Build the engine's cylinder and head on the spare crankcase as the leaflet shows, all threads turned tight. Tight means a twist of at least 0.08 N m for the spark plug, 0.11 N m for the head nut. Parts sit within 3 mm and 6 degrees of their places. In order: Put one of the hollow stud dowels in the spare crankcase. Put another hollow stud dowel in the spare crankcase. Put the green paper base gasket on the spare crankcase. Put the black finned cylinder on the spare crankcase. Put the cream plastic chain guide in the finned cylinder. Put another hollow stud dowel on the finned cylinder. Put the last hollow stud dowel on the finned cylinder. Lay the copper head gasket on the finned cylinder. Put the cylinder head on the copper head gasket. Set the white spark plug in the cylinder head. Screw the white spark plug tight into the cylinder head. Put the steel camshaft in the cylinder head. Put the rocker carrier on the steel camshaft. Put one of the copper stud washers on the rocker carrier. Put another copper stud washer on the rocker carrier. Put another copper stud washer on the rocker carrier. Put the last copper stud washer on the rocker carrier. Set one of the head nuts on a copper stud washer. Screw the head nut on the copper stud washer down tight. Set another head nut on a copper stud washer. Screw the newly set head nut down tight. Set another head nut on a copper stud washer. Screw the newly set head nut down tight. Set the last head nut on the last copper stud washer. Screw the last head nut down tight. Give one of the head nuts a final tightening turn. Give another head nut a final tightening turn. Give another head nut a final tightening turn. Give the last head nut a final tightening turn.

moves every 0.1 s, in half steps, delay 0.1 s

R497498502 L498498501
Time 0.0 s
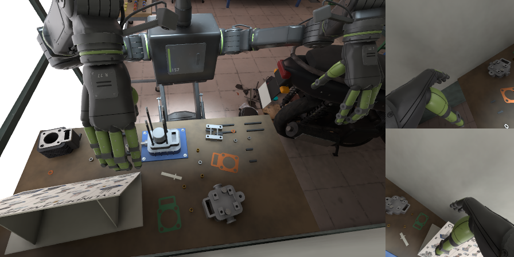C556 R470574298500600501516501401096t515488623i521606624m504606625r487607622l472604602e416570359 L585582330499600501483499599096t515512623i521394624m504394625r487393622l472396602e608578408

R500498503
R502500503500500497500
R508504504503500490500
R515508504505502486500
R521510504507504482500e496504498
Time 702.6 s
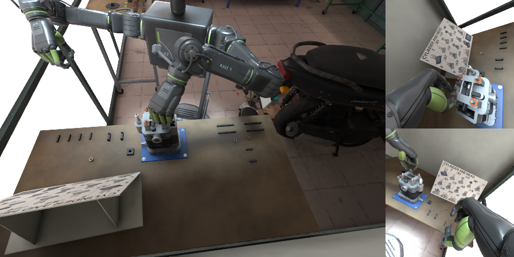C556 R396599384526596502512498401015t517526607i517568608m507543574r490540566l479539559e352596463 L477618341500600499562500578004t516466623i516439624m507455569r490459563l478459556e561600370

Lt498485496
Li503515495
Lt498485495
Lt499484495i504515494
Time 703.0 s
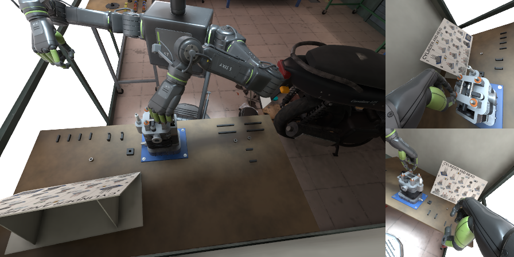C556 R396599384526596502512498401015t517526607i517568608m507543574r490540566l479539559e352596463 L477618341500600499562500578002t514464624i516441625m507455569r490459563l478459556e561600370

Lt500483495
Li503515495
Lt503483496i501515495
Lt504483496i500515495
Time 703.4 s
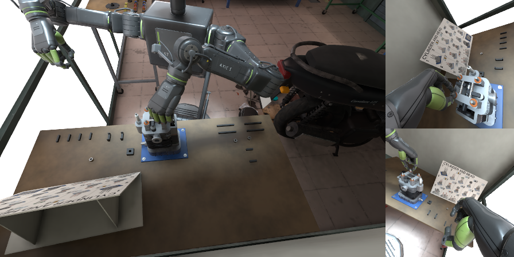C556 R396599384526596502512498401015t517526607i517568608m507543574r490540566l479539559e352596463 L477618341500600499562500578000t509462624i522442625m507455569r490459563l478459556e561600370

hold
Lt496500500i503500500
Lt495502500i505498500
Lt496504500i503497500
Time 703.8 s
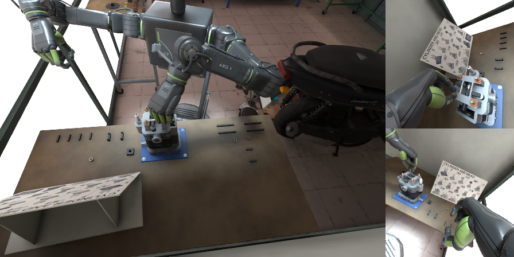C556 R396599384526596502512498401015t517526607i517568608m507543574r490540566l479539559e352596463 L477618341500600499562500578000t506460624i525443625m507455569r490459563l478459556e561600370

Lt502506500i498495500
Lt508507500i492494500
Lt512506500i489495500
Lt510502500i491499500
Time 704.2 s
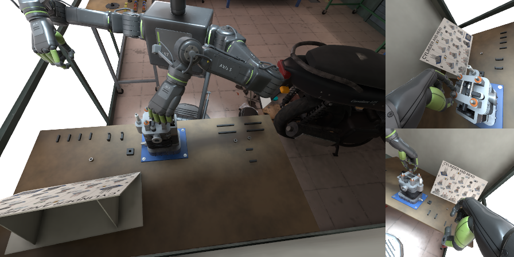C556 R396599384526596502512498401015t517526607i517568608m507543574r490540566l479539559e352596463 L477618341500600499562500578006t509467624i522437625m507455569r490459563l478459556e561600370

Lt506495499i496505499
Lt502487497i500513497
Lt501483495i502516495
Lt498485496i503515495
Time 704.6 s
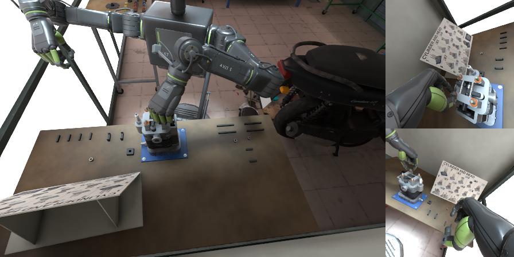C556 R396599384526596502512498401015t517526607i517568608m507543574r490540566l479539559e352596463 L477618341500600499562500578003t516465624i516440625m507455569r490459563l478459556e561600370

Li503515495
Lt498485495
Lt499484495i502515495
Li503515494
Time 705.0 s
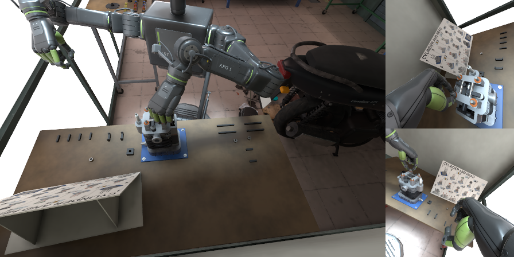C556 R396599384526596502512498401015t517526607i517568608m507543574r490540566l479539559e352596463 L477618341500600499562500578001t513464624i517441625m507455569r490459563l478459556e561600370

Lt501483495
Lt502483496i502516495
Lt503483496
Li500516495
